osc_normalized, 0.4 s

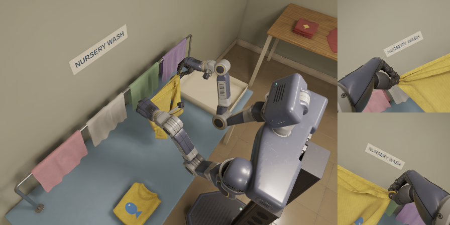R 595 -193 1313, 54 24 -81, 83 0 56, 0, tips 15 36 125, 23 48 125, 6 49 126, -10 43 56, -22 42 51. L 593 107 1313, 54 -25 -80, -83 -1 -56, 0, tips 16 -41 125, 24 -48 125, 9 -51 127, -10 -43 56, -22 -42 51. Base. Camera 91 647 2218, 34 -51 -79, -81 -58 3

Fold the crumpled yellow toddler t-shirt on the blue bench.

[-0.001, 0.008, 0.002, 0.000, 0.000, 0.000, 1.00, 0.000, 0.000, 0.000, 0.000, 0.000, 0.000, 0.000, 0.000, 0.000, 0.000, 0.000, 0.000, 0.000, 0.000, 0.000, -0.001, 0.008, 0.000, 0.000, 0.000, 0.000, 1.00, 0.000, 0.000, 0.000, 0.000, 0.000, 0.000, 0.000, 0.000, 0.000, 0.000, 0.000, 0.000, 0.000, 0.000, 0.000, -0.023, -0.195, 0.130]
